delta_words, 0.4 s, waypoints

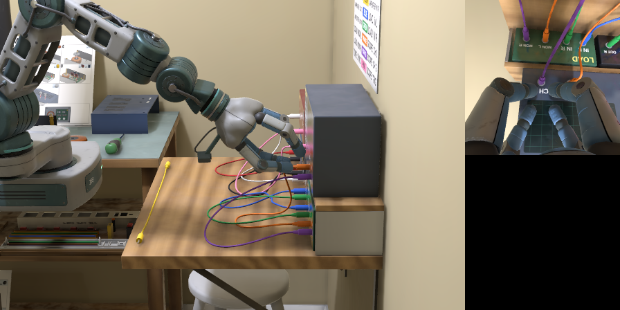R 103 432 1433, 81 59 1, 39 -55 74, 33, tips 0 -24 158, 25 0 158, 0 28 159, -28 0 159. Base. Camera 604, 0 29 96, 100 2 0

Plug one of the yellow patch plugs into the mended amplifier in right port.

R left 75 up 17 away 3 tipaway 4 cw 21 tipleft 14 close 4t500500500i499500500m500496499r503500499 B500500500
